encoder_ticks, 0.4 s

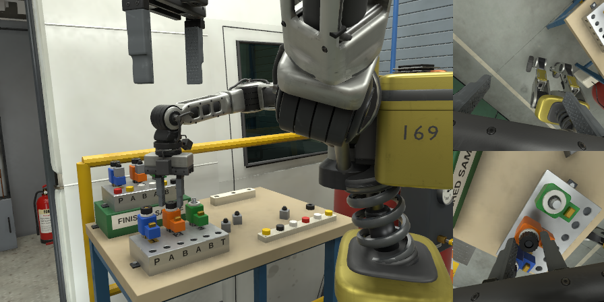R joints 89 29 -97 96 -92 82 148, 450 -91 121, 0 0 -100, -99 -17 -1, 36. L joints 16 129 27 126 -33 97 -136, 225 257 412, 0 0 -100, 0 -100 0, 110. Torso joints 445. Base. Camera 0 643 391, 37 -91 -17, -93 -37 -2
3056,2373,942,3138,999,2981,3730,36,2228,3515,2361,3483,1675,3148,504,110,445,0,0,2048

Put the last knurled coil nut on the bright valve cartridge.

3069,2371,950,3137,1012,2999,3731,36,2228,3515,2360,3483,1675,3148,504,110,445,0,0,2048
